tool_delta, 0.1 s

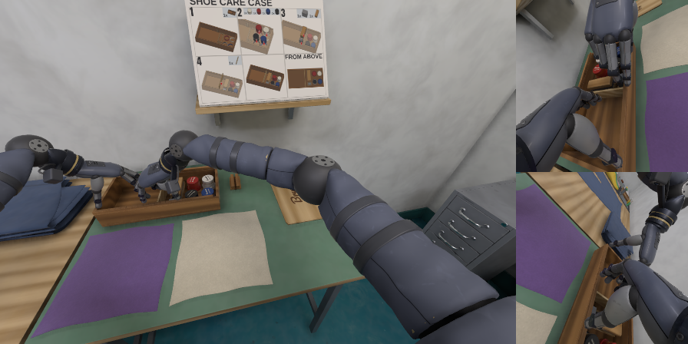R -292 414 427, -9 97 23, -99 -6 -12, 76, tips 15 2 126, 22 96 127, 5 90 128, -12 52 109, -21 41 91. L -428 422 443, 0 100 0, -72 0 -69, 96, tips 15 12 123, 21 -106 124, 4 -106 125, -13 -107 122, -28 -104 103. Base. Head -11 37. Camera 1324, 0 60 80, 100 0 0

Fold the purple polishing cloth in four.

R500500500500500500520t500486498i499509497m499516497r500548514l493563512 L500500500500500500500t500500500i500500500m500500500r500500500l500499500
